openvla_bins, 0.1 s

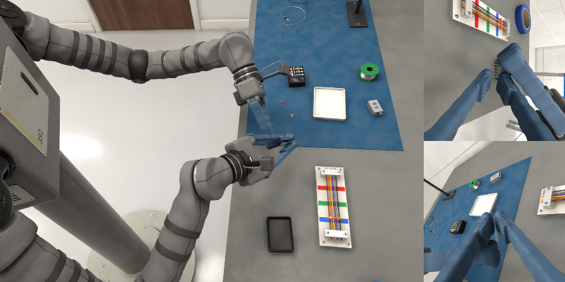R 182 3 783, 80 -30 52, 37 93 -4, 2. L 150 4 811, 36 93 -4, -31 8 -95, 8. Camera 1642, -12 -56 -82

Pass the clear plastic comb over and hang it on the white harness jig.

128 128 128 128 128 128 0 128 128 128 128 128 128 30
